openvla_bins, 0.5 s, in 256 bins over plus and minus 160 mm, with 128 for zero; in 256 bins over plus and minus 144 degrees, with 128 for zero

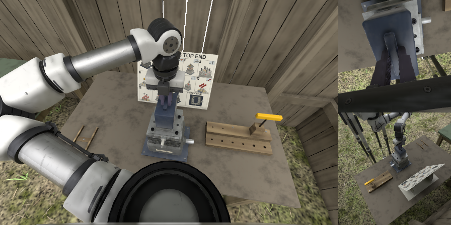R -10 -40 518, 1 59 81, 99 12 -9, 13. Base. Head 0 54. Camera 695, 0 -59 -81

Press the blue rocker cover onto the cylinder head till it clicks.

128 134 137 128 128 128 1 128 128 128 128 128
